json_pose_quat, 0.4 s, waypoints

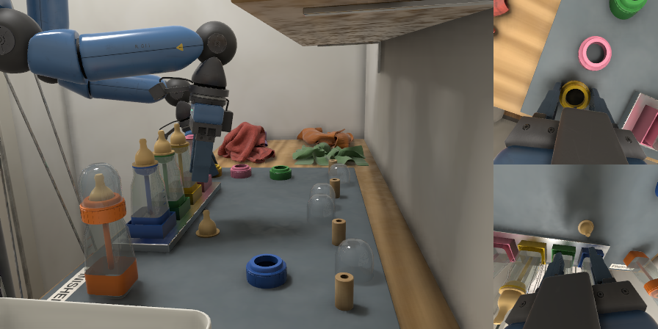R 480 -64 119, -18 -6 -98, 35 -94 -1, 50. L 407 293 29, 33 8 -94, 22 -98 0, 55. Base. Camera 700 -765 306, -18 95 -24, 98 17 -5
{"right": {"position": [0.480, -0.064, 0.119], "rotation": [0.015, 0.979, 0.179, -0.095], "gripper": 0.050}, "left": {"position": [0.407, 0.293, 0.029], "rotation": [0.020, -0.979, -0.109, -0.172], "gripper": 0.055}, "base": [0.000, 0.000, 0.000]}

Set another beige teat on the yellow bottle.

{"right": {"position": [0.499, -0.092, 0.078], "rotation": [0.019, 0.983, 0.138, -0.120]}, "left": {"gripper": 0.053}}
